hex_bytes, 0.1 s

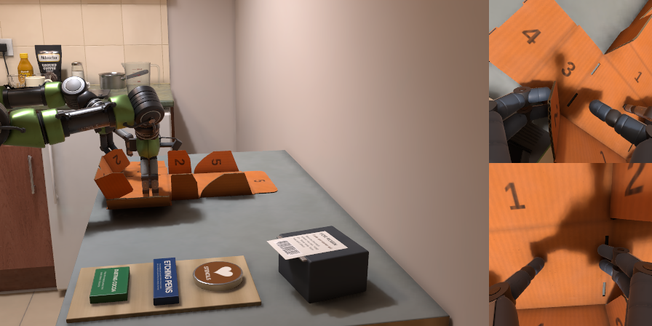R -244 425 1280, 1 100 0, 18 0 -98, 74, tips 0 -45 146, 12 45 146, -12 47 147. L -345 391 1458, 43 91 0, 67 -31 -67, 45, tips 0 31 129, 12 -31 131, -12 -30 131. Base. Camera 444, 0 27 96, 100 0 0

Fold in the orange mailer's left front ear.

80080080080080080055E8008008008008008008008008007B68947F97E87EF985A58800800800800800800800800800800800800
